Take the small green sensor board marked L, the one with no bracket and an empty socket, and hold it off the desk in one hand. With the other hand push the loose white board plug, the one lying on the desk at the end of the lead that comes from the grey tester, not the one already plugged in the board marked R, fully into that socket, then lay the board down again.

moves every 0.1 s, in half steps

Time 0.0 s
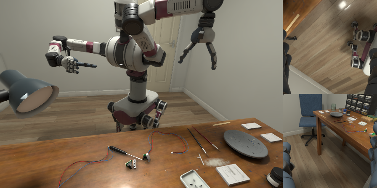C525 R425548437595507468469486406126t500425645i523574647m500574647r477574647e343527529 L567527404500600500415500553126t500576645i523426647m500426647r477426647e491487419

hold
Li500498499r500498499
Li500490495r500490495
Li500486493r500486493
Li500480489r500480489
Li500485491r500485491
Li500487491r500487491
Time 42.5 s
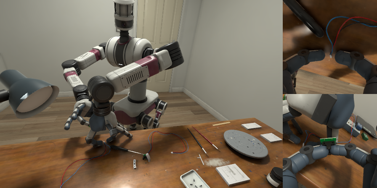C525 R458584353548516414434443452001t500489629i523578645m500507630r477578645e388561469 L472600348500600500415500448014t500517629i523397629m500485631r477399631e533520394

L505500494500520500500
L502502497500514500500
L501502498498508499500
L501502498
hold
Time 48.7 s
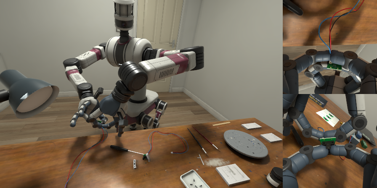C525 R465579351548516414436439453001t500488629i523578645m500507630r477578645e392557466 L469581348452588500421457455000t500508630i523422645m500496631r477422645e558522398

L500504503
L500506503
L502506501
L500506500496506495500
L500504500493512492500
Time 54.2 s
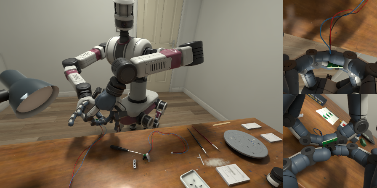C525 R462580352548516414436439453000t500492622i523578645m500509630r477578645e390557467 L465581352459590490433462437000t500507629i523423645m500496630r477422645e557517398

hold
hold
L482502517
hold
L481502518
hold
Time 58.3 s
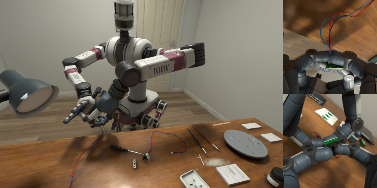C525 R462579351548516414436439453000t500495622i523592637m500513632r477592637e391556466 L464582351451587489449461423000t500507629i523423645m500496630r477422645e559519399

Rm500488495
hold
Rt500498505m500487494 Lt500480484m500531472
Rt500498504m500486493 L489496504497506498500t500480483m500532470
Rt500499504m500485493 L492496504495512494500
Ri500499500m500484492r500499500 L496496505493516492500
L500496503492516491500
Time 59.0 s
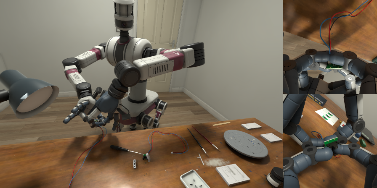C525 R463579351548516414436439453000t500495622i523594636m500512632r477594636e391556466 L465582350453588489443461428000t500507629i523423645m500495630r477422645e558518399

Rt500500503i500499501m500483491r500499501 L502496501493518490500
L502496501493518490500
Rt500502501i500499501m500483490r500499501 L500496503493516492500
L500496503495514494500
Rt500505500i500498501m500483490r500498501 L500498503495510494500
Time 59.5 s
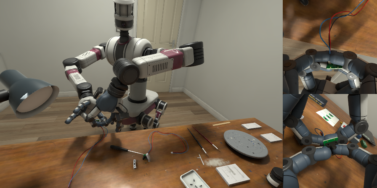C525 R464579351549516414436439453000t500493624i523592637m500510632r477592637e392557466 L467581350458590491431462438000t500507629i523423645m500495630r477422645e557518398

L499500502496506495500t500479483
Rt500506498i500499501m500482489r500499501
hold
Rt500507496i500498501m500481488r500498501
hold
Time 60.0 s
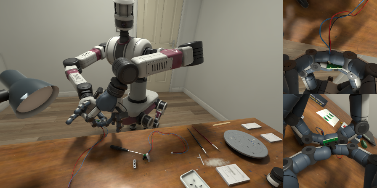C525 R464579351549516414436439453000t500492625i523591638m500510632r477591638e392557466 L467581350460591490429463440000t500507629i523423645m500495630r477422645e556517398

Rt500508496i500498501m500480487r500498501
hold
Rt500509495i500499501m500478486r500499501
L492500507500500500500
L488500509
Rt500510494i500498501m500477485r500498501 L486500509500498503500
L486498509500498503500
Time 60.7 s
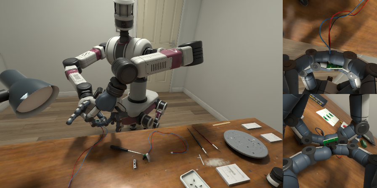C525 R464579351548516414436439453000t500493624i523588640m500510631r477588640e391557466 L466581350460591490430462439000t500507629i523423645m500495630r477422645e556517398

L484498511502498501500
L480498513502498501500
Rt500508497i500499500m500475482r500499500 L478500516
L478500516
L475498516
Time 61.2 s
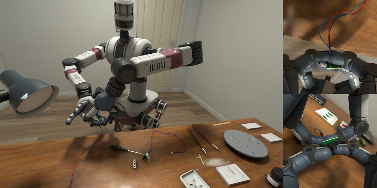C525 R462579351548516414436439453000t500493623i523585641m500511631r477585641e390557467 L465581351459591490433462436000t500507629i523423645m500495630r477422645e556517398

L474498518
L474498518
Rt500507500m500476486 L475500519
Rt500505502i500501500m500479489r500501500
Rt500503503i500503499m500482492r500503499
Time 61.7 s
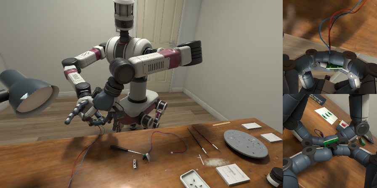C525 R461579352548516414436439453000t500494622i523586641m500511629r477586641e390557467 L463581352458590490433462436000t500506629i523423645m500496630r477422645e555517398

Rt500501504i500504498m500484494r500504498
hold
Ri500503498r500503498 L478498516
L476496515
L475494513
L473494512
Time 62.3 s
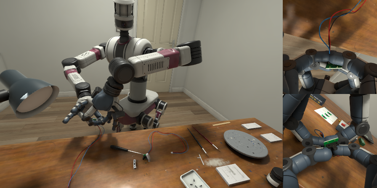C525 R461579352548516414436439453000t500494621i523591638m500512629r477591638e390557467 L463581351458590490433462436000t500506629i523423645m500495630r477422645e554517398

L473494512
L473492512
L473492512
L473492512
L473492512
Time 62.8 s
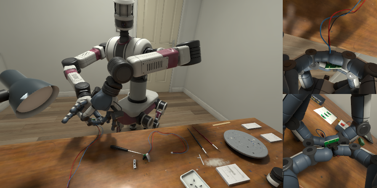C525 R461579351548516413436439454000t500494621i523591638m500513629r477591638e390557467 L462581351459591490433463436000t500505629i523423645m500495630r477422645e553517398

hold
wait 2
L472492514500500500500
L469492514500498500500
L466492515499498502500
Rt500499505i500501499m500485496r500501499 L467492517499500502500
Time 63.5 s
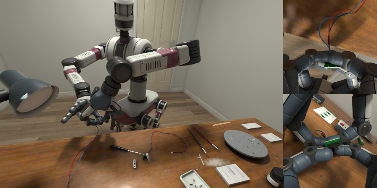C525 R460579351547516413436439454001t500495621i523591638m500513629r477591638e389557467 L461580351458590490434462434000t500505628i523423645m500495630r477422645e553516397

Rt500496507i500502499m500489499r500502499 L467492517
Ri500504498r500504498 L465490516
L467492517
Rt500495507i500503498r500503498 L470492517
Ri500504497r500504497
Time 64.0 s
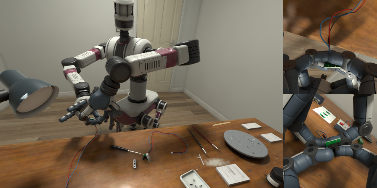C525 R460579351547516413435439454001t500496620i523595635m500515628r477595635e389557468 L460580351458590490435462434000t500505628i523423645m500495630r477422645e552516397

hold
L472492517
L479494514498504499500t500482484m500531473
L489494512498506499500t500483485m500530474
L497496508497506498500t500483486m500530475
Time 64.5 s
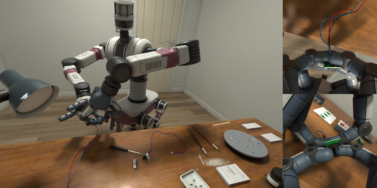C525 R461579351548515413436439454001t500495620i523598633m500514628r477598633e389557467 L461580351458590490434463435000t500505629i523423645m500495630r477422645e553517397

L501498506497506498500t500484486m500529476
L502498504497506498500
L504498501497506498500
Rt500498504m500489497 L506498502497506498500
Rt500500503m500489496 L507498500497506498500m500528476
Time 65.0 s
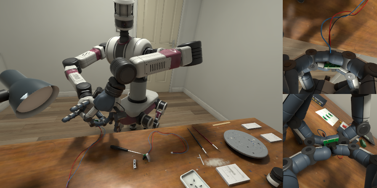C525 R463579351548516414436439453001t500492624i523599633m500511630r477599633e391557466 L465581350459591490431462438000t500506629i523423645m500496631r477422645e555517398

Ri500499500m500489496r500499500 L506498499
L506500499
Rt500503500i500499501m500488495r500499501 L506500499498502499500
L506500499
Rt500505498i500502498m500488493r500502498 L503500500498502499500
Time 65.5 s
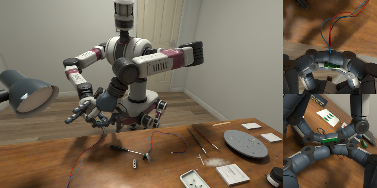C525 R464579351549516414436439453001t500491627i523595635m500509632r477595635e392557466 L467581349459591490429462440000t500506629i523423645m500496631r477422645e557517398

L503500500
Rt500506496m500487491 L503500500
Rt500507496i500497502m500486491r500497502 L503500500
Ri500494504r500494504 Lt500486489i500501501m500524481r500501500
Ri500493505r500493505 Lt500489492i500504502m500520487r500504501
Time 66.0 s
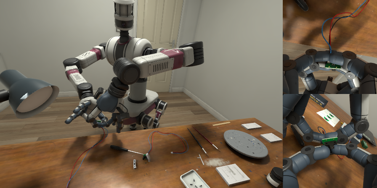C525 R465579351549516414436439453000t500491627i523594636m500509632r477594636e393557466 L468581349460591490429462441000t500506629i523423645m500495631r477423645e557518399

Ri500493504r500493504 Lt500492494m500515490
Rt500507496i500493504r500493504 Li500501500r500501500
Ri500493504r500493504 Li500499499r500498500
Ri500493504r500493504 Li500497499r500497499
Ri500493503r500493503
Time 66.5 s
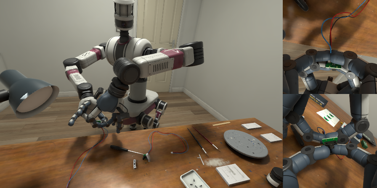C525 R465579351549516414436439453000t500491627i523583642m500509632r477583642e393557466 L468581349460591490429462441000t500508630i523424646m500496631r477424646e557517399

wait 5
Ri500499501m500487492r500499501
hold
hold
hold
hold
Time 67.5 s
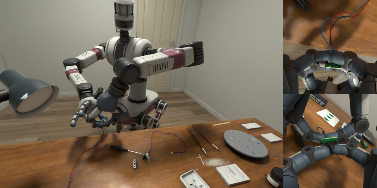C525 R465579351549516414436439453000t500491627i523578645m500509632r477578645e393557466 L468581349460591490429462441000t500508630i523423646m500496631r477423645e557517399

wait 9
Rt500507495
hold
hold
L503502500
Lt500493494i500497498m500512491r500496498
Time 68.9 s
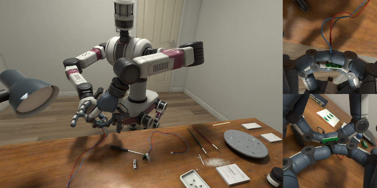C525 R465579351549516414436439453000t500492625i523577645m500509632r477577645e393557466 L468581349460591490429462441000t500508630i523423646m500496631r477423645e557518399

Lt500502497i500487493m500501496r500488494
Lt500511499i500482489m500488499r500479487
L500500500t500513500i500482489m500485500
Lt500513501i500487491m500484501r500487491
Lt500508500i500490493m500492500r500493495
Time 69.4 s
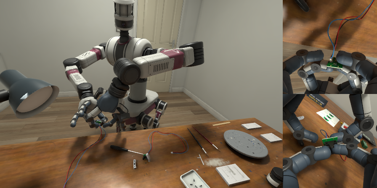C525 R465579351549516414436439453000t500492625i523577645m500509633r477577645e393557466 L468581349460591490429462441021t500520629i523401633m500481631r477401632e557518399

Lt500503500m500497500r500495496
hold
hold
Lr500499499
hold
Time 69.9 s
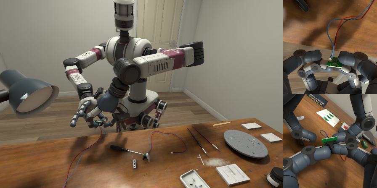C525 R465579351549516414436439453000t500492625i523577645m500509632r477577645e393557466 L468581349460591490429462441024t500522629i523398630m500480630r477398629e557518399

hold
hold
hold
hold
hold
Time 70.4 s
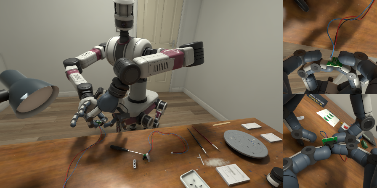C525 R465579351549516414436439453000t500492625i523577645m500509632r477577645e393557466 L468581349460591490429462441024t500522629i523398630m500480630r477398629e557518399

hold
hold
hold
hold
L512484501500500497500
L525466507496500495500
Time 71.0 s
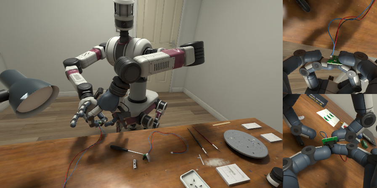C525 R465579350549516414436439453000t500492625i523577645m500509632r477577645e393557466 L469580349460591490429463441024t500522629i523398630m500480630r477398629e558517399

L535452527490498490500
R500500500 L538450549485496484500
R498508496508506496500 L536452562481496478500e540484523
R499516492516514492500 L533454565481494478500e535502517
R499524484522520487500m500484490 L531460559483494480500e527510511
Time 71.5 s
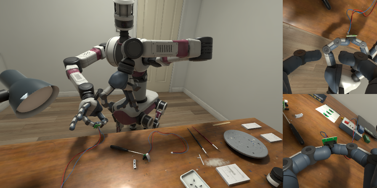C525 R464581350545519413432444452000t500492625i523577645m500509632r477577645e394555465 L479568361474594476425465443024t500522629i523398630m500480630r477398629e568513404

R498526483528524483500t500508495m500482487 L526464552483496482500e514508505
R496530482530524483500t500510495m500479485 L520474540488496486500e509512502
R496534482530524483500t500511493m500477482 L512482527493498490500
R498538486526522485500t500512492m500474480 L506490515
R498544489521518489500t500514490m500472476 L501498506500500497500
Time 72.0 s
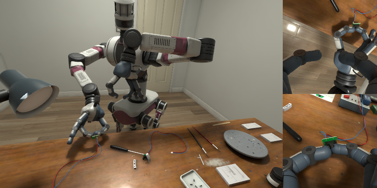C525 R463591345530537412415469458000t500493625i523577645m500509633r477577645e403548460 L484561370485593466423467445024t500522629i523398630m500480630r477398629e571514405

R499538492512510494500
R500528497t500512492m500474478
R499514502t500509495i500498501m500478484r500498501
Rt500506497i500496502m500483488r500496502
R500502500t500504498i500498501m500485490r500498501
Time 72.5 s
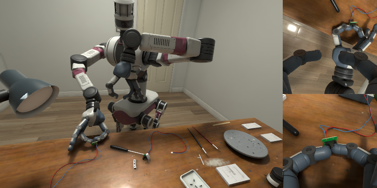C525 R463596344528539412413472459000t500493625i523575646m500509633r477575646e406550460 L484561370485593466423467445024t500522629i523398630m500480630r477398629e570514405

hold
Rt500505497i500502499r500502499
hold
R500502500
R500506500
R500508500
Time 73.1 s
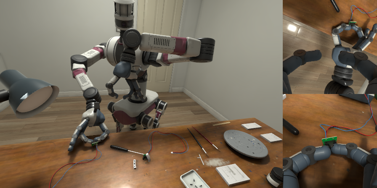C525 R463597344528539412413472459000t500492626i523577646m500509633r477577646e406550460 L484561370485593466423467445024t500522629i523398630m500480630r477398629e570514405

R500508500
R500508500
R500506500
R500500500t500508495i500501500m500482486r500501500
Rm500481486
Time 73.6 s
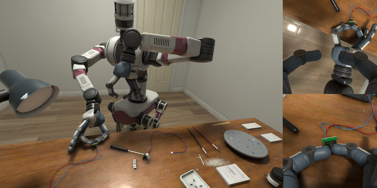C525 R463598344528539412413472459000t500492626i523577645m500509633r477577645e407551460 L484561370485593466423467445024t500522629i523398630m500480630r477398629e570514405

hold
hold
hold
hold
Rt500505497m500488492
Rt500501500m500498499
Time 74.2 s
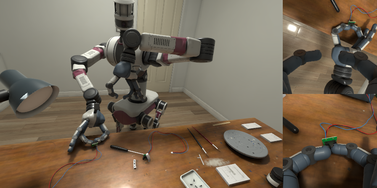C525 R463598344528539412413472459000t500492626i523578645m500509633r477578645e406551460 L484561370485593466423467445024t500522629i523398630m500480630r477398629e570514405

Rt500499500m500501500
Rt500497500m500503500
Rt500496500m500504500
Rt500492501i500505498m500507499r500505498
Rt500481503i500514492m500513498r500514492
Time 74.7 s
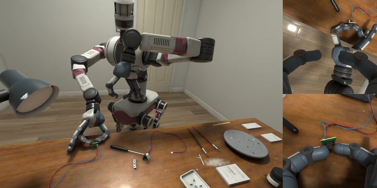C525 R463598344528539412413472459006t500490625i523579645m500514633r477579645e406551460 L484561370485593466423467445024t500522629i523398630m500480630r477398629e570514405

Rt500478504i500514492m500511498r500514492
Rt500478504i500513492r500513492
R503504500t500481503i500512491m500502499r500512491
Rt500485502i500509493r500509493
hold
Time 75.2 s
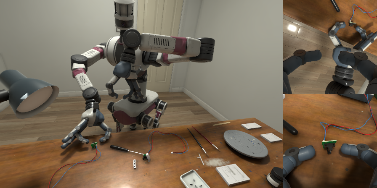C525 R463597344529539413413473459038t500468628i523598634m500524631r477598634e406550460 L484561370485593466423467445024t500522629i523398630m500480630r477398629e570514405

hold
Rt500494502i500504496r500504496
Rt500496502
Rt500498502i500503497r500503497
Rt500499502
Rt500500502
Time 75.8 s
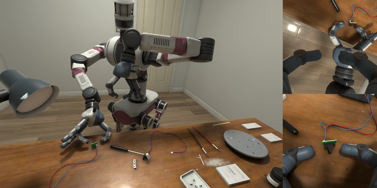C525 R463597344529539413413474459038t500468629i523599632m500523631r477599632e406550460 L484561370485593466423467445024t500522629i523398630m500480630r477398629e570514405

Rt500501502
Rt500501502
R500504500t500501501i500504496r500504496
R496494512t500502501
R489480527
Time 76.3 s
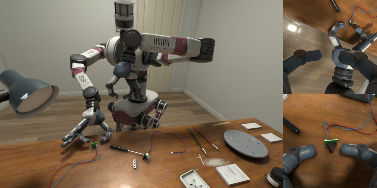C525 R463596345529540413413473459036t500470630i523599632m500523631r477599632e404549460 L484561370485593466423467445024t500522629i523398630m500480630r477398629e570514405

R485460539t500502500
R486446542t500504499
R487444543t500504498
R486448542
R487454538
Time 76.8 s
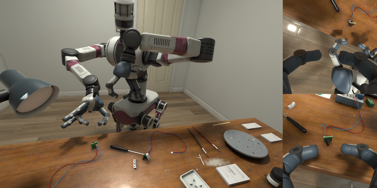C525 R459583357528539412413472460032t500474629i523599632m500523631r477599632e390540464 L484561370485593466423467445024t500522629i523398630m500480630r477398629e570514405

R490462530
R493472522
R495482514
R498492506
hold
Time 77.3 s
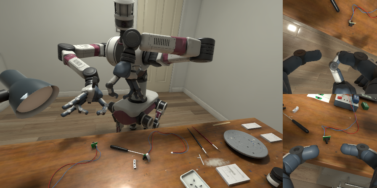C525 R457576362528539412413472459031t500475629i523599632m500523631r477599632e385535467 L484561370485593466423467445024t500522629i523398630m500480630r477398629e570514405

hold
hold
hold
hold
hold
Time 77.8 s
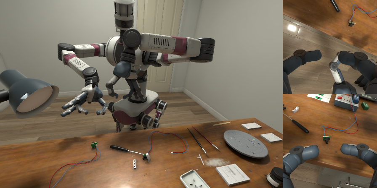C525 R457576362528539412413472459031t500475629i523599632m500523631r477599632e385534467 L484561370485593466423467445024t500522629i523398630m500480630r477398629e570514405

hold
hold
hold
hold
hold
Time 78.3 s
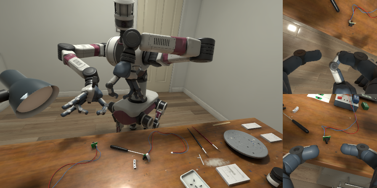C525 R457576362528539412413472459031t500475629i523599632m500523631r477599632e385534467 L484561370485593466423467445024t500522629i523398630m500480630r477398629e570514405

done
